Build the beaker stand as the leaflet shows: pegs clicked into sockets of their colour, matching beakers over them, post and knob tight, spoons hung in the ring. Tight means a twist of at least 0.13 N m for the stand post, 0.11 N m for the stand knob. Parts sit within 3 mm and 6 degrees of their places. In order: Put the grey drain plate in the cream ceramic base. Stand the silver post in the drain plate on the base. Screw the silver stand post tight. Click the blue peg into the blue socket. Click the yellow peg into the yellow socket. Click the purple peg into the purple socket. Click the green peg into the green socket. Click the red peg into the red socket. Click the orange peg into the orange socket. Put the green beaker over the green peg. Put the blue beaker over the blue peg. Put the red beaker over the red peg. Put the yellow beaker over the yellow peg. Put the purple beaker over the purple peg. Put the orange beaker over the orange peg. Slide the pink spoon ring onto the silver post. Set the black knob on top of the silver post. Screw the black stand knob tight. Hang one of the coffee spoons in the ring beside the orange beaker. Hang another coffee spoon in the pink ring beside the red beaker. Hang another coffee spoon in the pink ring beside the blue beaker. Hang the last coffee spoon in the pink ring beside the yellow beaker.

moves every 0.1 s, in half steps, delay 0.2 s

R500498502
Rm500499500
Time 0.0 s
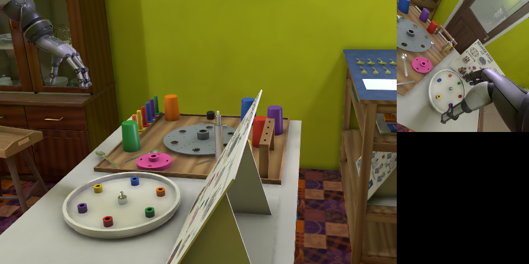C522 R418566506500600500594500467080t513490603i518589604m503590605r489590602e325505492

Ri498500500m500484499r500491501
Ri496500500m500463488r500464495
Ri496500500m501452468r502446473
Ri497500500m502462463r502455456
Rm502482471r502477459
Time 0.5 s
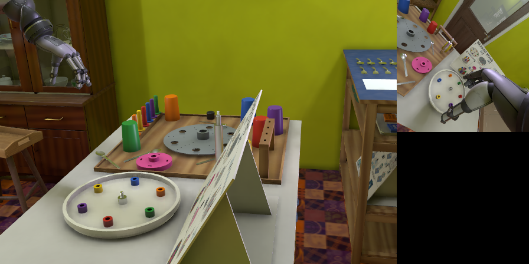C522 R418566506500600501594500467074t513490603i515589604m503564600r489568602e325505492

hold
Rm500498494r500500493
Rm500500496r500500497
B503502501
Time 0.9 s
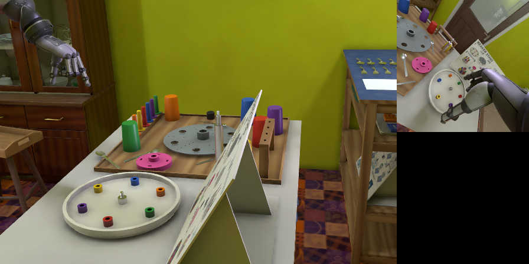C522 R418566506500600501594500467060t513490603i513589604m505537566r491533558e325505492

B511507503
B522514506
B533521510
B542526513
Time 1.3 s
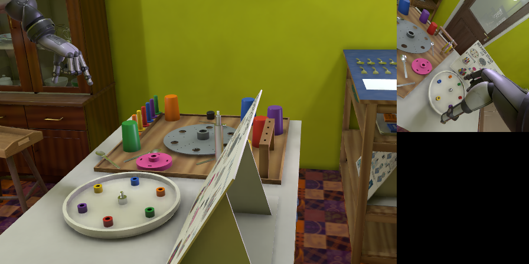C522 R420565508501600501594500467061t513489603i513589604m505537563r491533556e328505493

B548530514
B551533515
B552534516
B552533515
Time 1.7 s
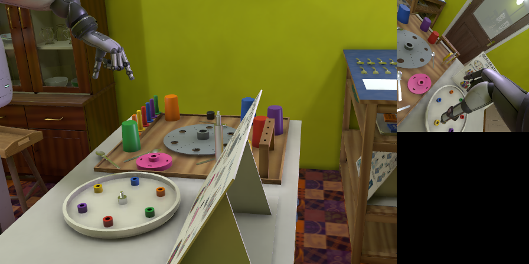C522 R446566518500600501596500471061t513489603i513589604m505537563r491533556e350505498

B549531514
B543528513
B535523511
B526517508
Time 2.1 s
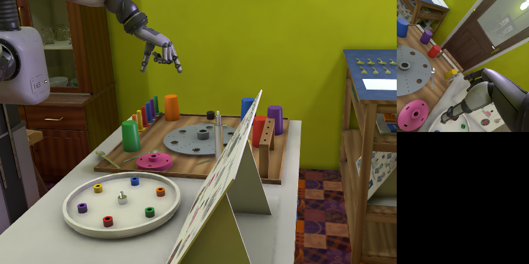C522 R474566531500600500597500475061t513489603i513589604m505537563r491533556e379505507

R492496501 B516510505
hold
hold
hold
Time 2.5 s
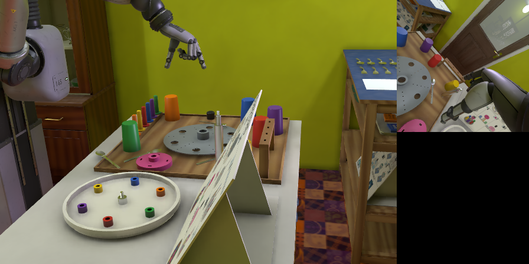C522 R486566538500600500597500477061t513489603i513589604m505537563r491533556e395505513

hold
hold
hold
hold
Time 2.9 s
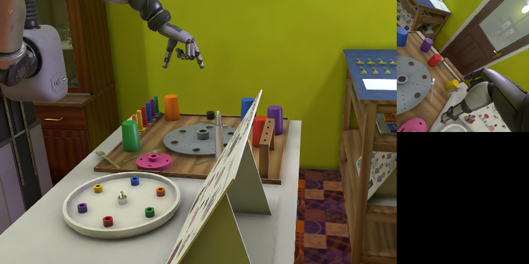C522 R485566537500600501597500477061t513489603i513589604m505537563r491533556e395505513

hold
R502498516500496500500t500505501i499495501
R506500534500492500500t500512501i499489501
R511504561498484500500i500487501
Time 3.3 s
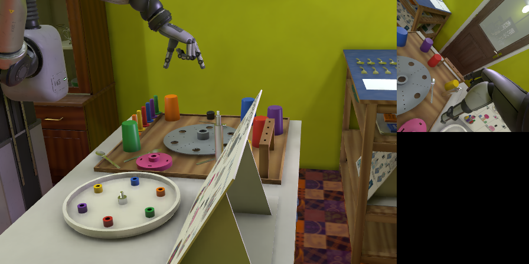C522 R485566538500600501597500478061t513489603i513589604m505537563r491533556e395505513

R515512587498476500500t500513500i500487500
R519522607498470500500t500512500i500488500
R523532616498466500500t500513500i500487500e555518542
R523544620498464500500t500513500i500488500e559524544
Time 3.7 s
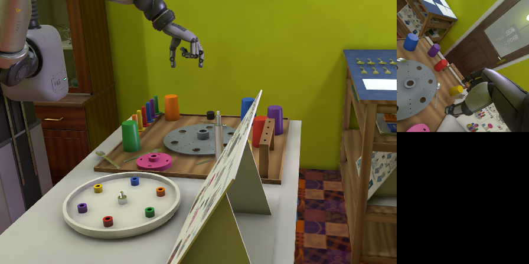C522 R487567548500600500599500487039t513503604i513573605m505537563r491533556e398505516

R523550618498464500500t500511500i500488500e561528548
R522558614498464498500t500509500i500495500e560532550
R520566612498464498500t500508500i500495500
R520572609498464498500t500503500i500496500
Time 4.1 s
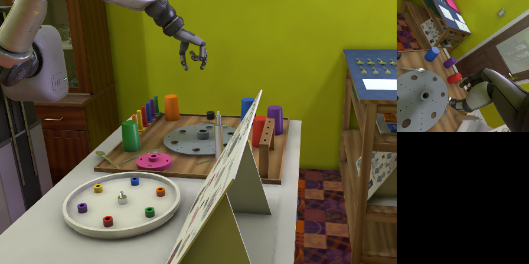C522 R492574567499600498600501508018t513518605i513559605m505537563r491533556e408508524

R519576605498464498500t500503500
R519578603500464498500t501513496i502486496m500500499r500500499
R517580601500464498500t500502500i500499500m500500499r500501500
R516584597500464500500m500499500
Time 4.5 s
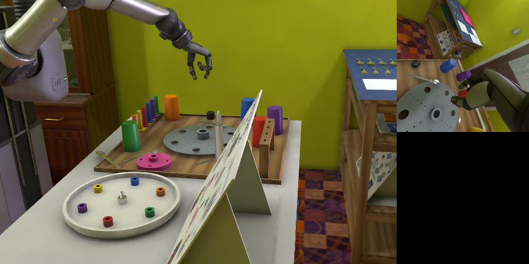C522 R496586585501600496596500528010t513523605i513555605m505537563r491533556e418515533

R514588589498464498500m500500501e551584543
R511596569498464498500
R507604548498464498500r500499500
R503610526500466498500t500499500
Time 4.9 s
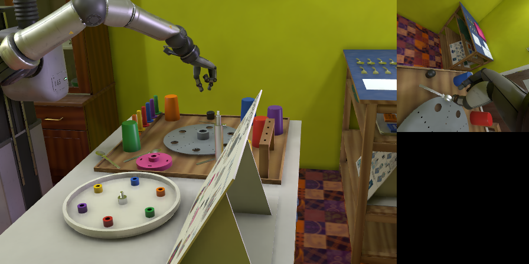C522 R499601601502600496588501548007t513525604i513554605m505536563r491534556e427527542

R501608512500468498500
R498588504500476498500
R498564502500482498500
R498536500
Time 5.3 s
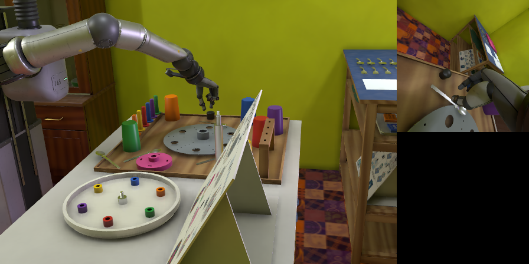C522 R500619605503600496577500564008t513524604i513554605m505537563r491533556e433542544

hold
hold
hold
hold
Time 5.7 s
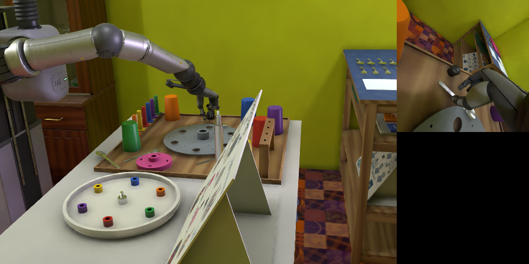C522 R500625605504600496573500568009t513524604i513554605m505537563r491533556e434548544

hold
hold
R498496502
R496496502
hold
R498498500
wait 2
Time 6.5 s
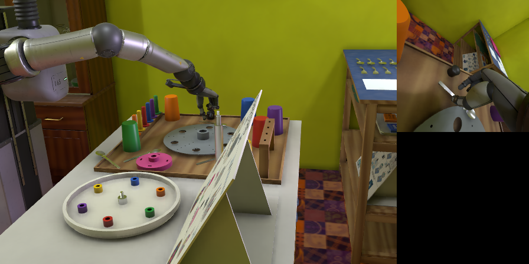C522 R499625605504600496573500568009t513524604i513554605m505537563r491533556e434548544

hold
R498504502
R496510502
R496516502500498500500
R496520502
R496520502
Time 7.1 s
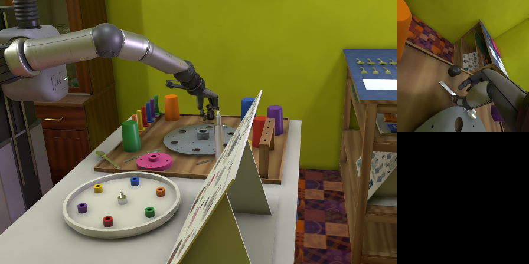C522 R499626605504600496573500568009t513524604i513554605m505537563r491533556e434548544

R496518502
hold
hold
hold
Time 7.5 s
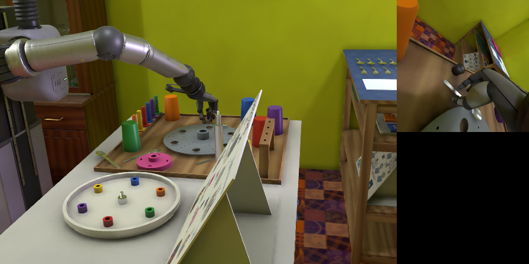C522 R499630606504600496572500569009t513524604i513554605m505537563r491533556e435550545

hold
Rt500505500i500495500
hold
Rt500505500i501495500
Rt500505500i501494500
Rt500504500i501495500
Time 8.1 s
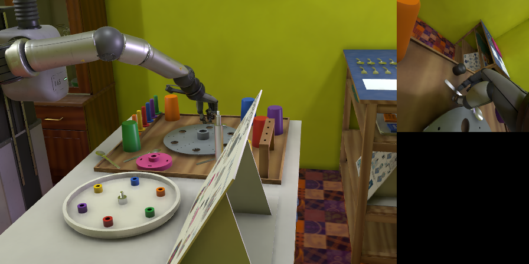C522 R499630606504600496572500569004t513527605i513551606m505537563r491533556e435550545

Rt500505500i501494500
R498500500t500503499i500496499m500500499
Rt501507497i501492496m500500497r500500498
R498494500i501492496
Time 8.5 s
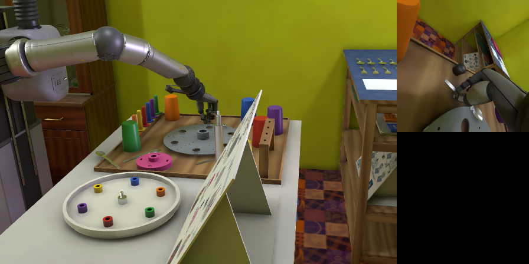C522 R499630606504600496572500569000t513530605i514548606m505537563r491533556e435550545

R496484500500498500500t501512497i502490497m500500497r500500497
R492472503502492502500t501511497m500500497
R487464505502484502500r500500498
R479468508502476504500t500507498i501491497m500500497r500500498
